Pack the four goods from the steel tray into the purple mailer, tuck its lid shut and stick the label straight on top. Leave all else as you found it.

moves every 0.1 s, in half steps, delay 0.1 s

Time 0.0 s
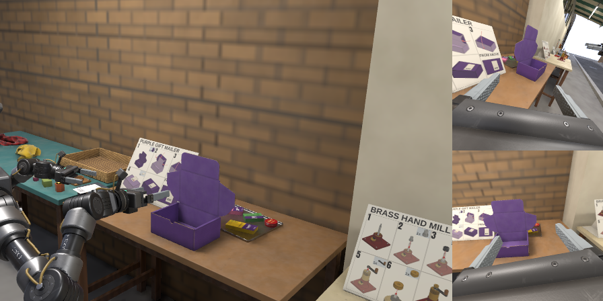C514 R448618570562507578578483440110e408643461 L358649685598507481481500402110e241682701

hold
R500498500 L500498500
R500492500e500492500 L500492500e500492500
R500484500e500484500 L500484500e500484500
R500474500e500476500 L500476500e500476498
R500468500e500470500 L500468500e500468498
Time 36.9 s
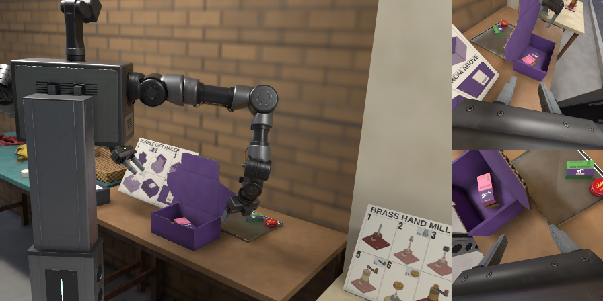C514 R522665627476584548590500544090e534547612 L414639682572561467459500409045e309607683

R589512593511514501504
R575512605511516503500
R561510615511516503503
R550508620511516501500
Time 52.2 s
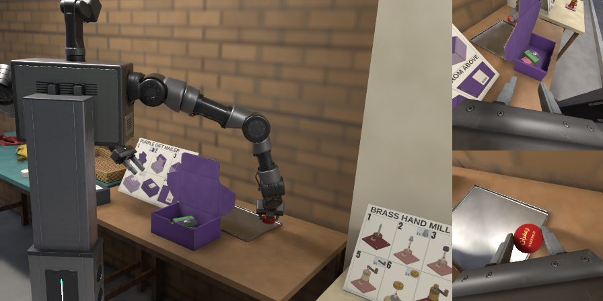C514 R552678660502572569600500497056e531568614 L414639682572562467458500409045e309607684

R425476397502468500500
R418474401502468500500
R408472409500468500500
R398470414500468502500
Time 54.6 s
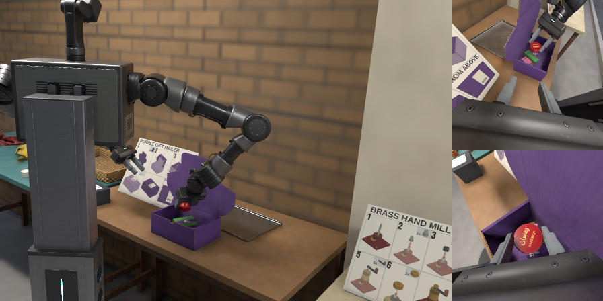C514 R465665654468572561589500546056e530571616 L414639682572562467458500409045e309607684

R499544496
R500544498
R500540500
R500530498
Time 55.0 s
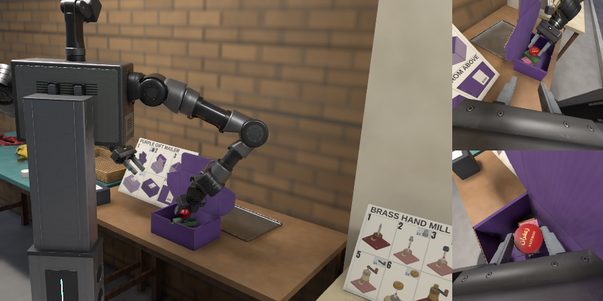C514 R465673654468572562589500546056e528577616 L414639682572562467458500409045e309607684

R500518498
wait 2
R500500500
hold
R500500500500500500514
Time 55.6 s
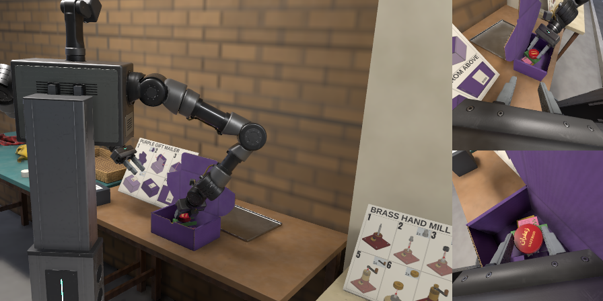C514 R465675653468572562589500546056e527578616 L414639682572562467458500409045e309607684

hold
hold
hold
R500492500
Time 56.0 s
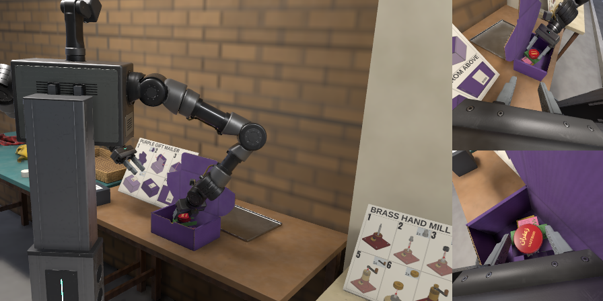C514 R465675653468572562589500546070e527578616 L414639682572562467458500409045e309607684

R500476500500498500500
R501454496
R499432486
R500422467
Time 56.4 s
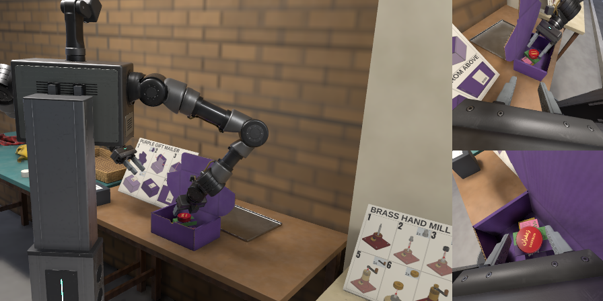C514 R465668652467572561588500547070e529573615 L414639682572562467458500409045e309607684

R499424447
R500438442
R499458453
R499476469
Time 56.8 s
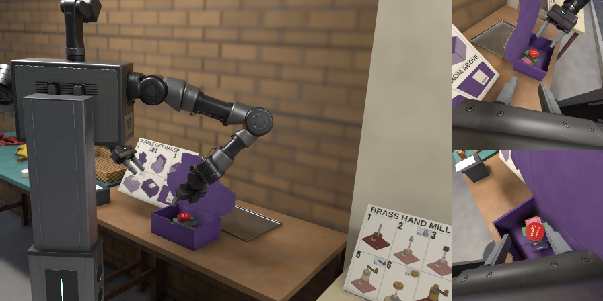C514 R465655643467572561588500547070e532565612 L414639682572562467458500409045e309607684

hold
R499496496
hold
hold
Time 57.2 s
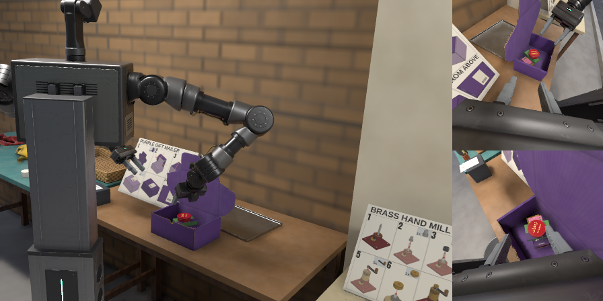C514 R465654641467572561588500547070e532564611 L414639682572562467458500409045e309607684

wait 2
B499500496
B495500485
B489500468
B484501452
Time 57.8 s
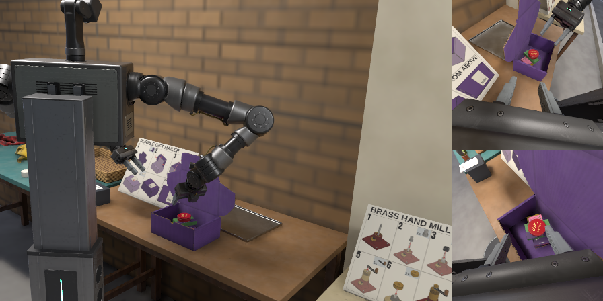C514 R465654638469572562589500545070e532564603 L416639681571562465456500410045e313607684

R502500491 L504498491 B480501439
B477501431
R501500496 B475502428
B475502428
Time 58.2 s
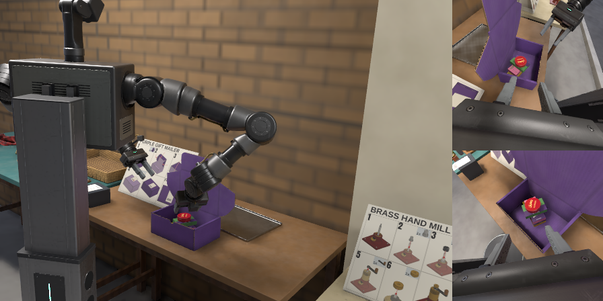C514 R471654612480572567596500528070e529564564 L430639663563562454441500419045e329607685

B477501433
B481501444
B485501455
L499500504 B490500471
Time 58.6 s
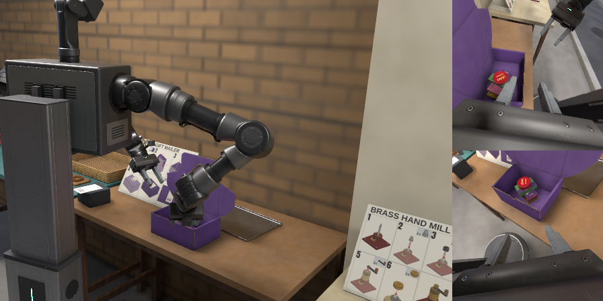C514 R471654585493572569599500510070e521564530 L439639642554562443427500431045e344607683

R499500506
L498500507
hold
hold
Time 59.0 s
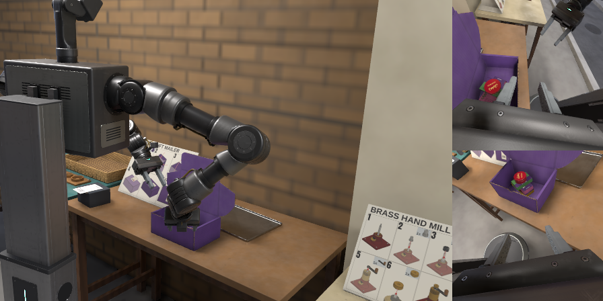C514 R470654580495572569600500507070e519564526 L441639639552562441425500434045e346607683

hold
hold
hold
R500500502
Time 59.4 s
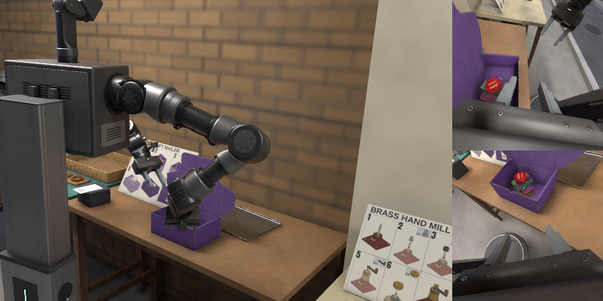C514 R470654580495572569600500507070e519564526 L441639639552562441425500434045e345607683

hold
hold
hold
R500498502500500500496 L500498502
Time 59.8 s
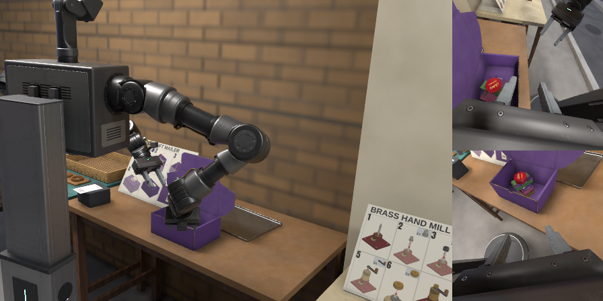C514 R470654581495572569600500507070e519564526 L441639639552562441425500434045e345607683

R502494516500496500500 L502496516500498500500
R507488535498492500488 L505492536502496501500
R514482565496488501500 L510486566503492503500
R520478590494484501490 L514478589505490505500e502446549
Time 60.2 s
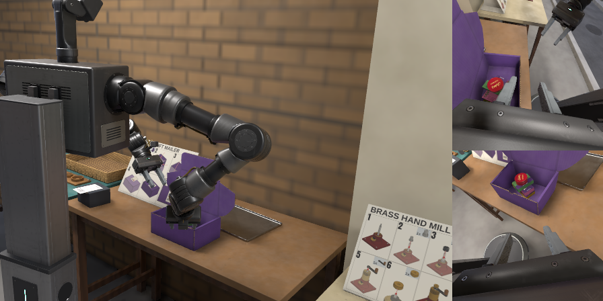C514 R471653585493572569599500510058e521560528 L441638643553563442426500433045e346604686

R524474605494480501500 L514476606505488505500e501436555
R527470609494478501491 L514472614506486507500e504436550
R524466605492478502500 L513474612506486507500
R522458606492478502490 L515472612506486507500
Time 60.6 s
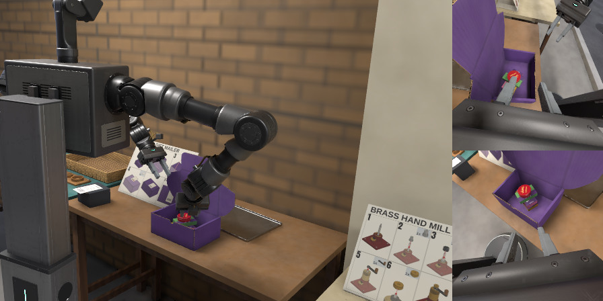C514 R475648604484575565597502522039e524553532 L444633663555566449432499427045e346593695

R517450603492478502500 L519478602505488505500
R511442596494478501491 L522486589505490505500
R504432592492478502500 L523500560505492503500
R496426585492478502490 L520510532503494503500
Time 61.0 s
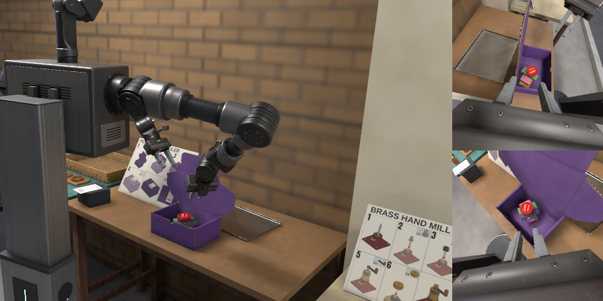C514 R478638624474577559593504536020e527553539 L447629682556570455438500422045e351583699

R490418579492478500500 L513510509502496501500
R487414573492478500490
R485414574492478500500
R486416576492478502500e513502604
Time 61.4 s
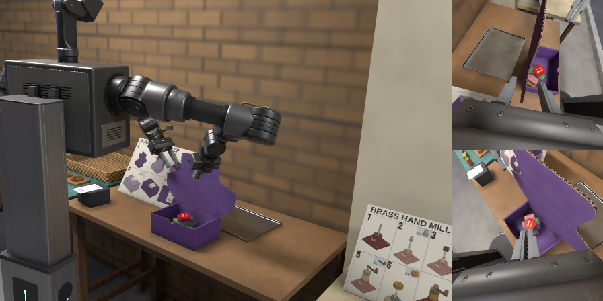C514 R477622639466579551587506549000e530556553 L450631684556571457439500420045e352582699

R490422585492478502500
R497434589494478501500 L500502500
R507452595494478501500
R517468593494480499500
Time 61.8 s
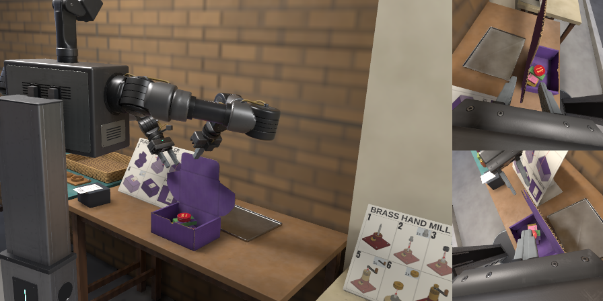C514 R475608656458581542579510560000e530556574 L450631684556571457440500420045e352583698

R519486576494486499500
R515496554496490501500
R511502526
R505500511 L500498498
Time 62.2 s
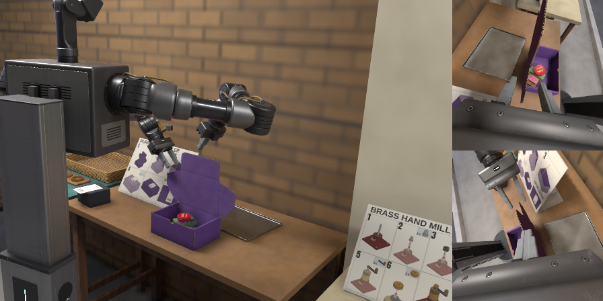C514 R479605669454582535573513567000e529556588 L450631685556571457440500420045e352583698

R502500501501500498500
hold
hold
hold
